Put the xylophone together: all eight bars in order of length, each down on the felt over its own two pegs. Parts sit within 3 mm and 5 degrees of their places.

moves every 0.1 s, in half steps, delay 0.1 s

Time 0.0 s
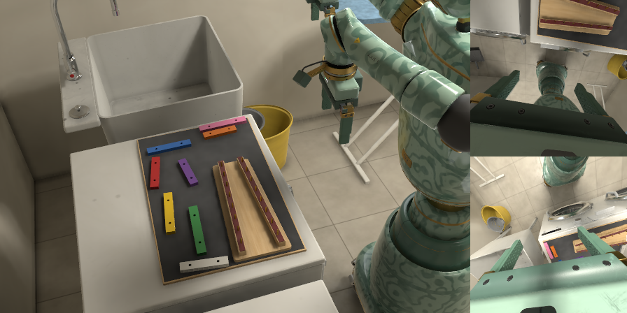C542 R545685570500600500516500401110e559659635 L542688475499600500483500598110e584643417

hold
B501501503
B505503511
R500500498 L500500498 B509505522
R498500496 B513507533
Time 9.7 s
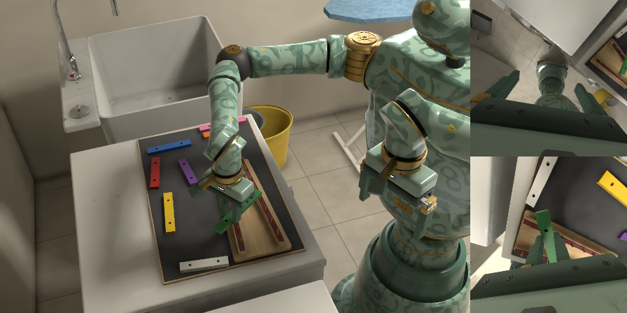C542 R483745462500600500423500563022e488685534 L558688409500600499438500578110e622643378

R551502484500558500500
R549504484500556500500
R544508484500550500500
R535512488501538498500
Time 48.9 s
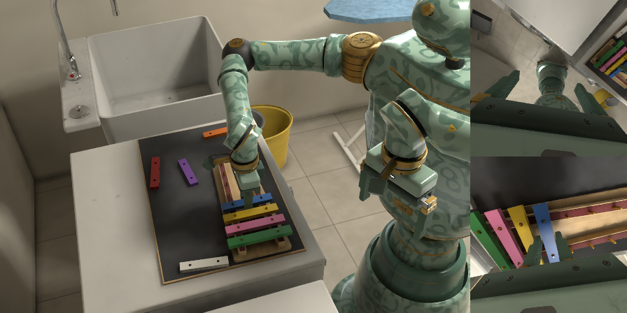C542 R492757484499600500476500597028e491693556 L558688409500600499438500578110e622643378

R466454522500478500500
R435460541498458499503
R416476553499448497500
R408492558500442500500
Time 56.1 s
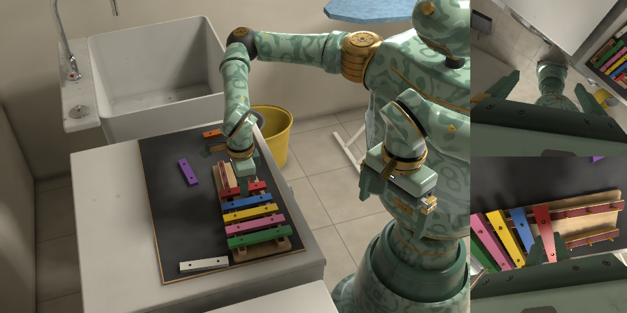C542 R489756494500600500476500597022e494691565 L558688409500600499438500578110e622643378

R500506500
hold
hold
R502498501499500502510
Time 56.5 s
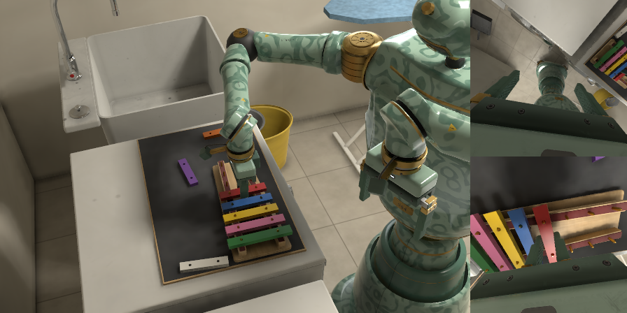C542 R489757494500600500476500597022e494691565 L558688409500600499438500578110e622643378

R502498501499500502506
R500500500500500500500
R500500500
hold
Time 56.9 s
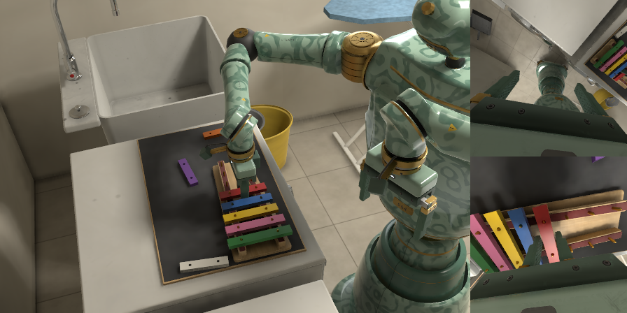C542 R489757494499600500476500597028e494691565 L558688409500600499438500578110e622643378

hold
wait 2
R500480500
R497460494
R483454462500502500500
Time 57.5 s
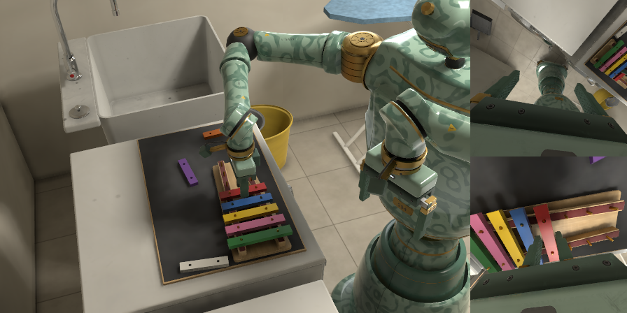C542 R489756494499600500476500597028e494691566 L558688409500600499438500578110e622643378

R467458425500506500505
R455474399500508500500
R447490388500506500504
R447498385499506502500
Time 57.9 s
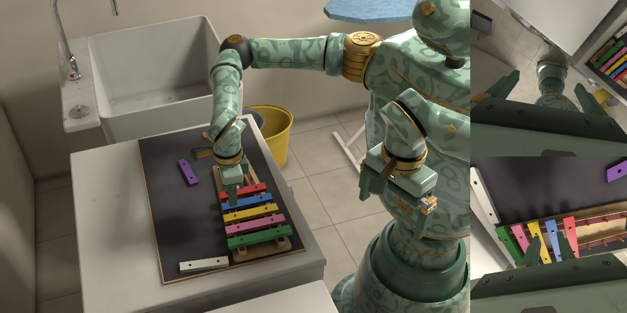C542 R481747477500600500480500598037e490688551 L558688409500600499438500578110e622643378

R448500384499508502500
R450502387499508502500
R453506398499508502500
R466514427
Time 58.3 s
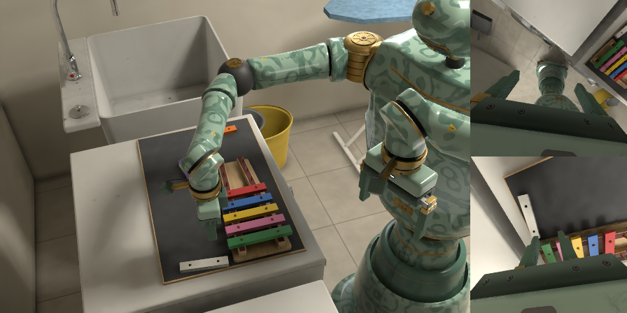C542 R469748452500600501486499599037e489688524 L558688409500600499438500578110e622643378

R480520458498502503500
R490516482
R496510495
hold
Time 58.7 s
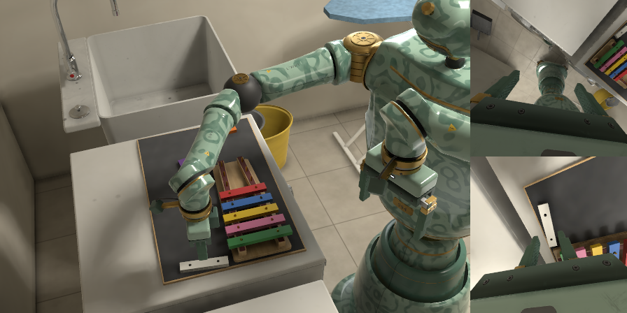C542 R465751443499600500488500599037e493690510 L558688409500600499438500578110e622643378

hold
R501500503
hold
hold
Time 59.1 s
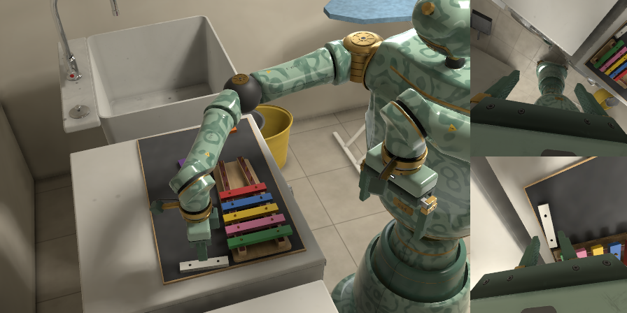C542 R465752443499600500487500599037e493691510 L558688409500600499438500578110e622643378

hold
R500512500
R501528503
R501546503
R501554503
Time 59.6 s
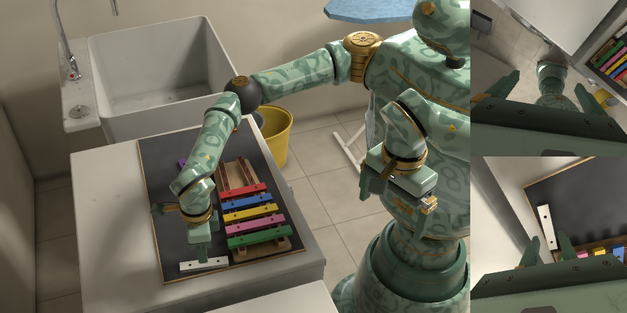C542 R465754444499600500487500599037e493692510 L558688409500600499438500578110e622643378

R502542501
R500526500
R500512500
hold
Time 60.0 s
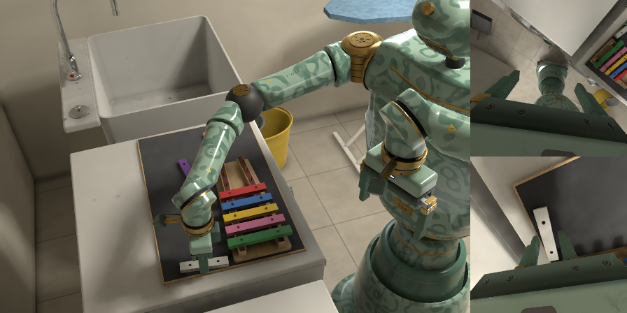C542 R465764444499600500488500599037e494698510 L558688409500600499438500578110e622643378

hold
R502498501500500500463
hold
hold
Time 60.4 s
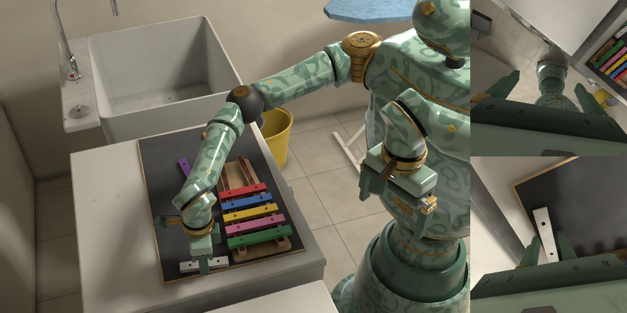C542 R465765444499600500487500599022e494698509 L558688409500600499438500578110e622643378

hold
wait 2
R500482500
R500462500
R502436501
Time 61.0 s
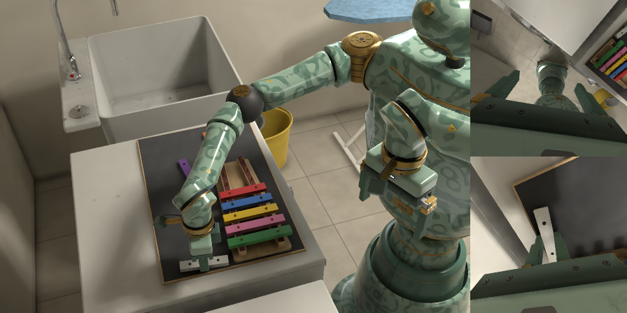C542 R465763444499600500488500599022e494697510 L558688409500600499438500578110e622643378

R504418509
R516432544500498500500
R530460583501496498500
R536484605501494498500
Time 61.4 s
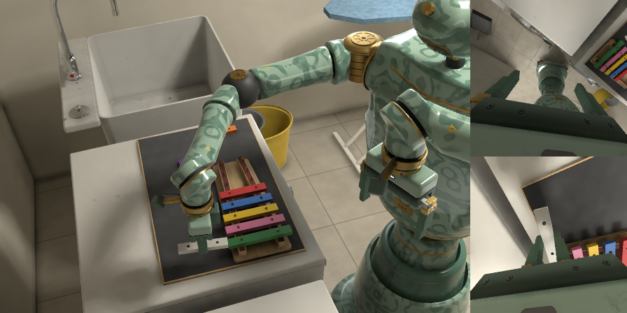C542 R467749447498600500487500599022e491689516 L558688409500600499438500578110e622643378

R539496611501494498500
R540500609501494498500
R540500609501494498500
R539502611501494498500
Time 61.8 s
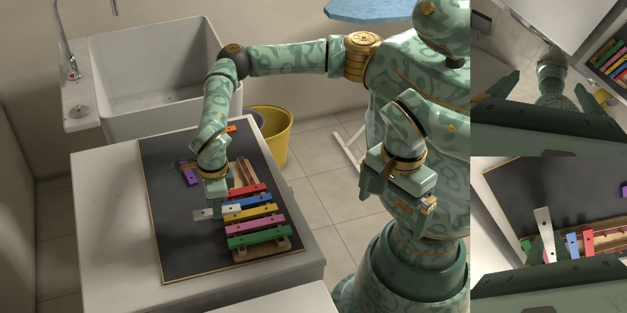C542 R475746471498600499482501598022e489687542 L558688409500600499438500578110e622643378

R539502611501494498500
R539504604501494498500
R534510592501494498500
R524516565
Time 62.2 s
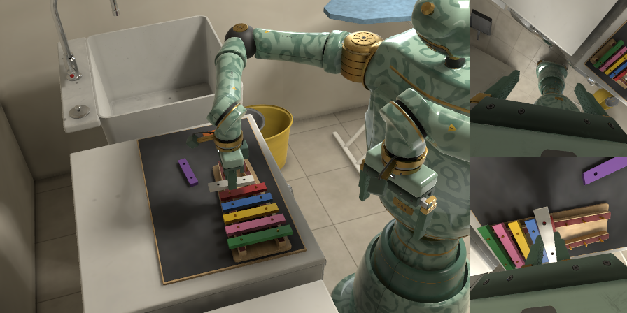C542 R483747494498600498478501598022e494687566 L558688409500600499438500578110e622643378

R514520536
R505516515
R501508505
hold
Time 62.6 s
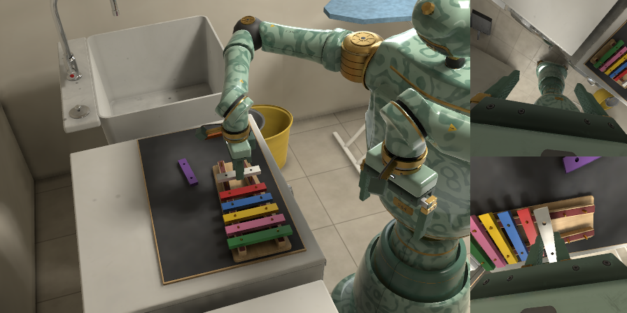C542 R487750503499600499476501597022e499688575 L558688409500600499438500578110e622643378

R500502500
hold
hold
hold
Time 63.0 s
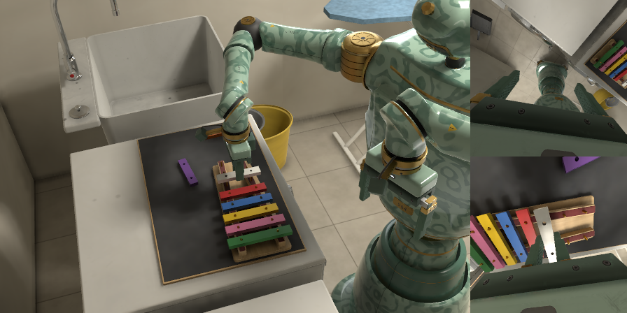C542 R487751504499600499476501597022e499688575 L558688409500600499438500578110e622643378

hold
R502502501501498498500
R501508498
R501510498
R502510501
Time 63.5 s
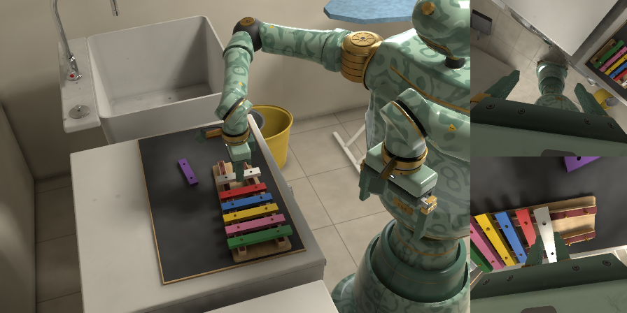C542 R487752503500600500476500597022e499689574 L558688409500600499438500578110e622643378

R502510501
R500510500
R500510500
R500510500
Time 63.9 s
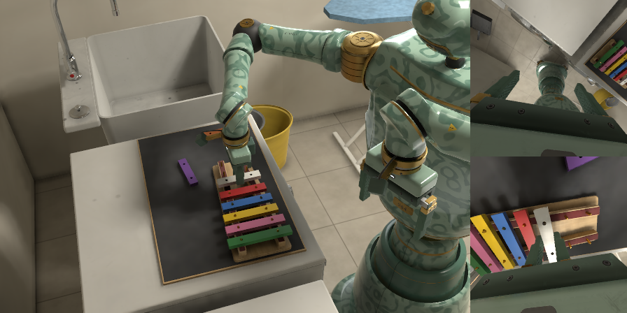C542 R487755503500600500476500597022e498689574 L558688409500600499438500578110e622643378

R502510501
R502510501
R500506500
R500504500
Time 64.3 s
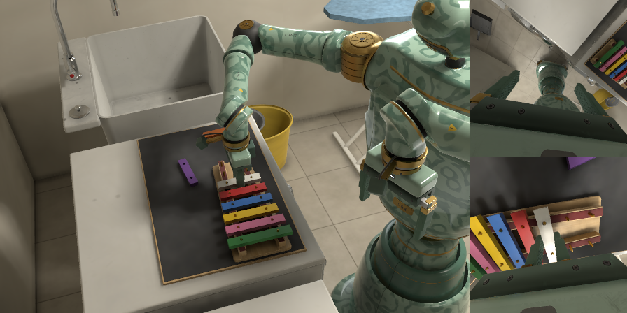C542 R487757504500600500476500597022e498690574 L558688409500600499438500578110e622643378

hold
hold
R502502501500500500510
R502502501500500500506
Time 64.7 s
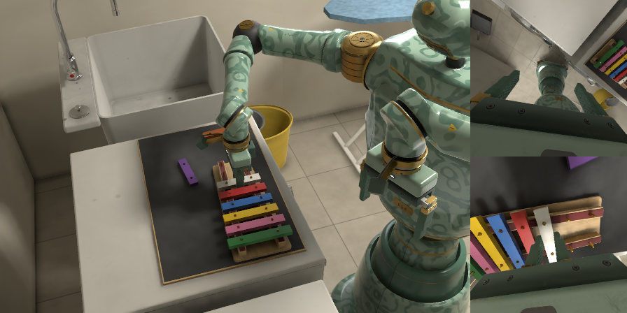C542 R487757503499600500476500597022e498690574 L558688409500600499438500578110e622643378

hold
hold
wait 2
R500478500
R496460502500504500500
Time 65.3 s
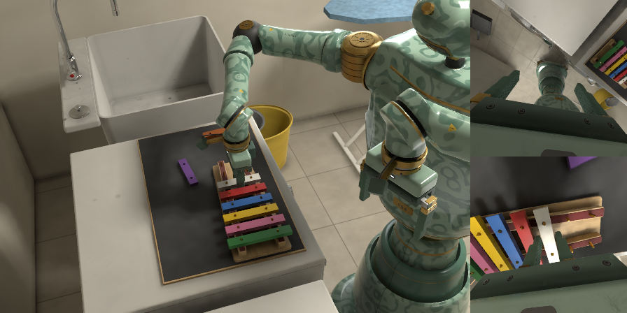C542 R487758504499600500476500597028e498690574 L558688409500600499438500578110e622643378

R481456512500524500500
R463462520502544501503
R453474526502554501500
R449488528500558500503
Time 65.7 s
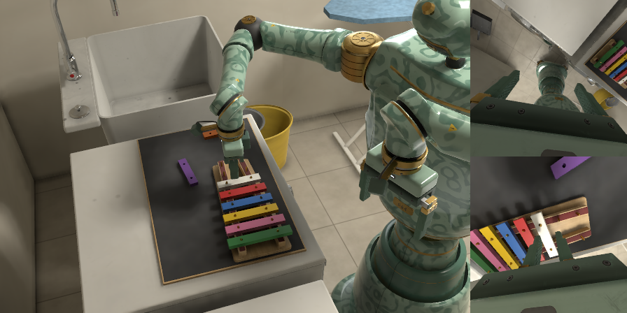C542 R482749506499600500493500600030e499688576 L558688409500600499438500578110e622643378

R449496528500560500500
R447498527500560500503
R447500527500560500500
R448500530502560501500
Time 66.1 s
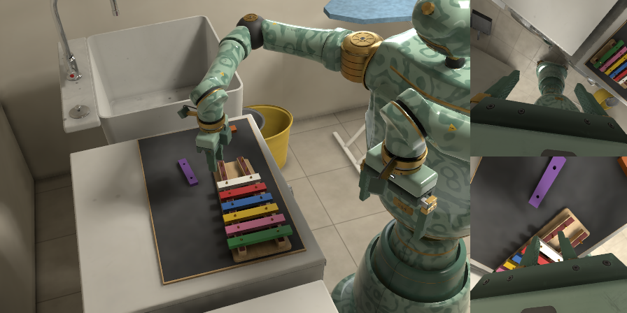C542 R472747511499600500533500594036e500688578 L558688409500600499438500578110e622643378

R448500530502558501500
R449500528502558501500e498496496
R451504525501558503500e498496496
R455508525499552502500
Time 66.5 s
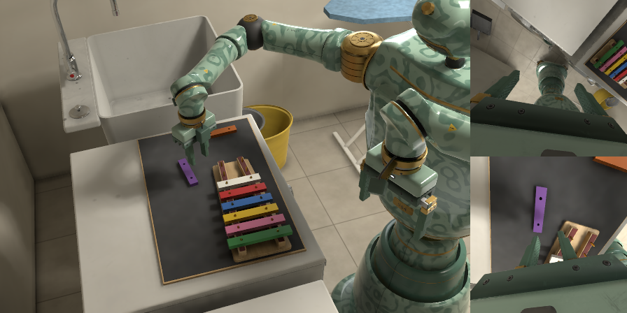C542 R459748519500600501575499566036e500688577 L558688409500600499438500578110e622643378

R466514519500538500500
R480516511502524501500
R493512505502512501500
R499506502
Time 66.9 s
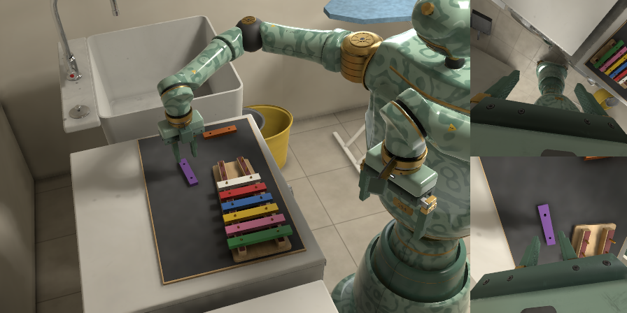C542 R451751523500600501592500540036e499689576 L558688409500600499438500578110e622643378

R500502500
R500502500
hold
hold
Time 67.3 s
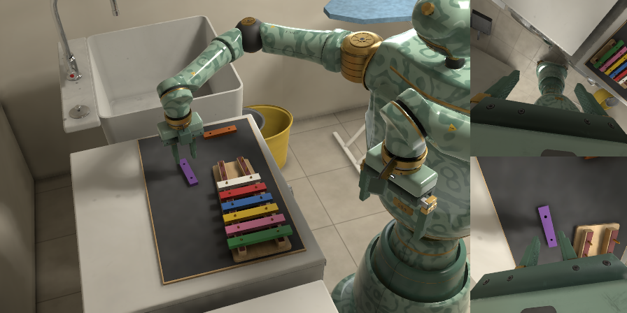C542 R451752523500600501592500538036e499689575 L558688409500600499438500578110e622643378

hold
R502512501497500501500
R502528501
R502544501497498501500
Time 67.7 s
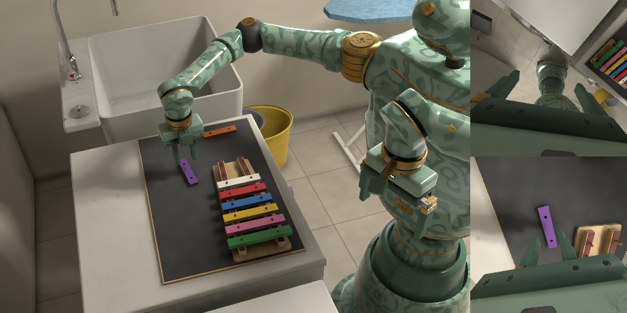C542 R451754523500600500592500538036e499690576 L558688409500600499438500578110e622643378

R502552501
R502544501
R500526500
R500512500
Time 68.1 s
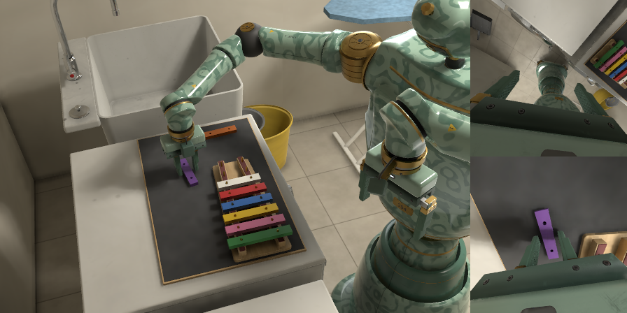C542 R451763523499600499592501539036e499693575 L558688409500600499438500578110e622643378

hold
R502498501
R502498501500500500464
hold
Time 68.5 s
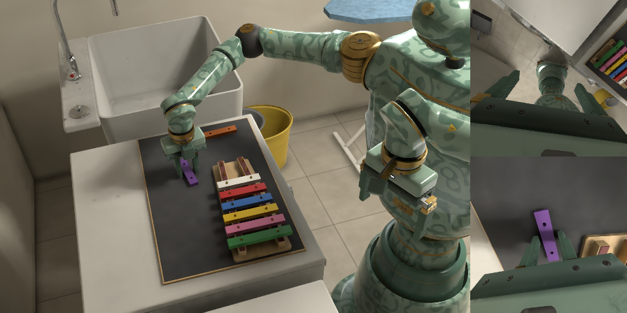C542 R451765523499600499592501539036e499693575 L558688409500600499438500578110e622643378

hold
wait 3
R500478500
R503456499500498500500
R516434496500482500500
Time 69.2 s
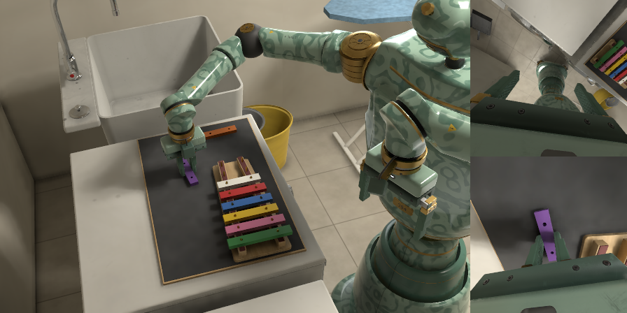C542 R451764523500600500592501539022e499693575 L558688409500600499438500578110e622643378

R533422491500462500500
R544438489500450500500
R549464487501442498500
R550484485501438498500
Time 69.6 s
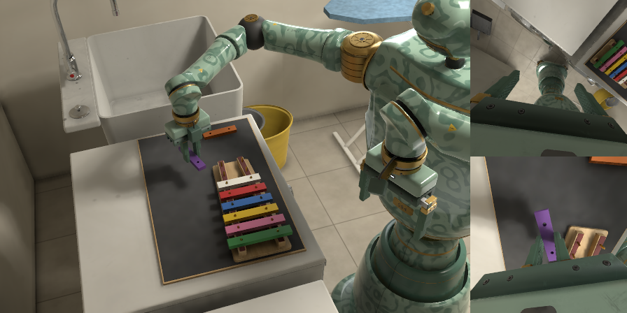C542 R457749521499600499580501560022e501689579 L558688409500600499438500578110e622643378

R552494486500438500500
R552498486500438500500
R552500486498438499500
R550500485499440497500
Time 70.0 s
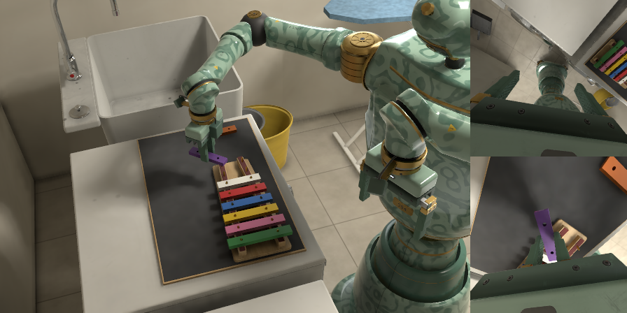C542 R468747518499600500543501590022e503688582 L558688409500600499438500578110e622643378

R550500485501440498500
R550504485500442500500
R547508488498446499500
R535514492498460499500
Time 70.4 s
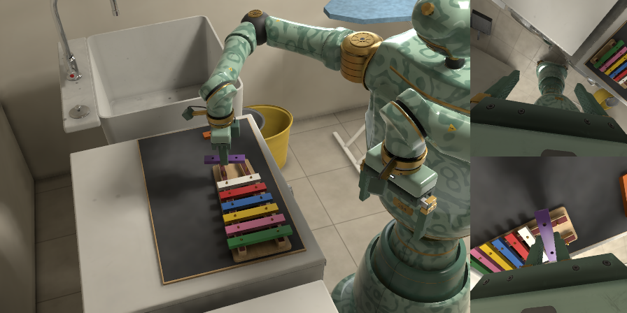C542 R479747515500600500497500600022e504688583 L558688409500600499438500578110e622643378

R522516494500476500500
R509512496500488500500
R503506499e498494496
R502504501
